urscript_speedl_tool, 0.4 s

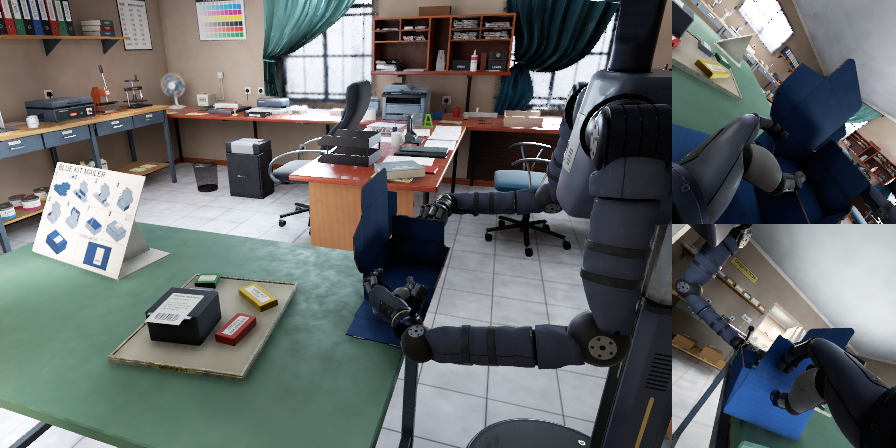R 271 513 1190, -39 57 -73, -27 -82 -50, 32, tips 15 23 125, 24 69 125, 6 71 125, -10 40 66, -22 39 59. L 134 524 950, 37 0 93, 92 10 -37, 61, tips 22 -12 125, 23 -85 125, 7 -89 125, -10 -41 61, -21 -40 56. Base. Camera 1425, -1 37 93, 100 1 0

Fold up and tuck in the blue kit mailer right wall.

speedl(in_tool([-0.001, 0.001, 0.000, 0.00, 0.00, 0.00]), a=5) # right
rq_move(167) # right
set_thumb([0.000, 0.000, 0.000]) # right
set_index([-0.001, 0.003, 0.001]) # right
set_middle([0.000, 0.000, 0.000]) # right
set_ring([0.000, 0.000, 0.000]) # right
set_little([0.000, 0.000, 0.000]) # right
speedl(in_tool([-0.008, 0.003, 0.005, 0.00, -0.01, 0.05]), a=5) # left
rq_move(120) # left
set_thumb([0.000, -0.011, -0.002]) # left
set_index([0.000, 0.008, 0.000]) # left
set_middle([0.000, 0.010, 0.000]) # left
set_ring([0.000, 0.000, 0.000]) # left
set_little([0.000, 0.000, 0.000]) # left
set_base([0.000, 0.000, 0.000])
